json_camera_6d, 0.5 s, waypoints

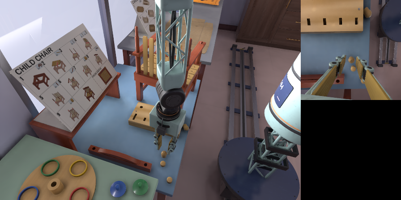R 65 216 861, 0 72 70, 88 33 -34, 41. Base. Camera 819, 0 -72 -70
{"arm": {"position": [0.065, 0.216, 0.861], "rotation": [0.467, -0.614, 0.636, 0.884, 0.326, -0.335], "gripper": 0.041}, "base": [0.000, 0.000, 0.000]}

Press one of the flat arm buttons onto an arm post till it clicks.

{"arm": {"position": [0.061, 0.238, 0.824], "rotation": [0.467, -0.615, 0.635, 0.884, 0.326, -0.334], "gripper": 0.041}, "base": [0.000, 0.000, 0.000]}
